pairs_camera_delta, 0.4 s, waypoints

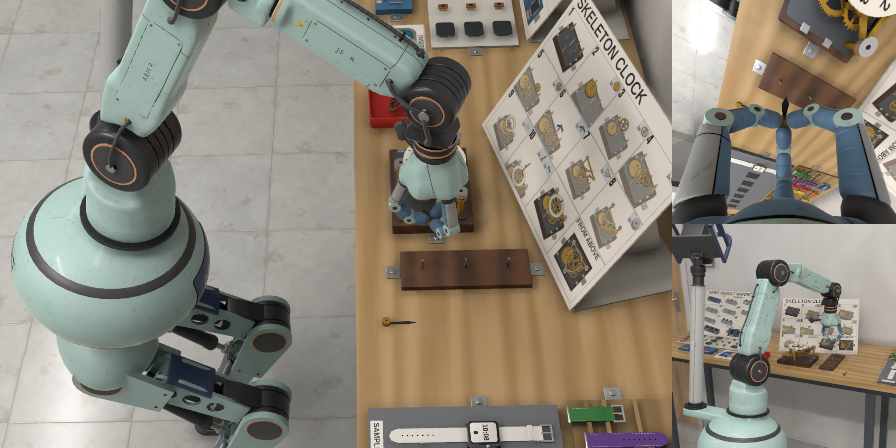R 140 -1 1590, 4 67 75, 100 1 -6, 7, tips 0 -12 132, 10 6 131, -10 6 131. Base. Camera 1315, -4 -66 -75

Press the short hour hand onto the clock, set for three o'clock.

position x=+6 y=-42 z=+37 rotation rx=-1.8 ry=-33.0 rz=-37.5 grip=-7 thumb thumb_x=+0 thumb_y=+11 thumb_z=-8 index index_x=-15 index_y=-9 index_z=-13 middle middle_x=+15 middle_y=-9 middle_z=-13 | base forward=+0 left=+0 turn_left=+0.0
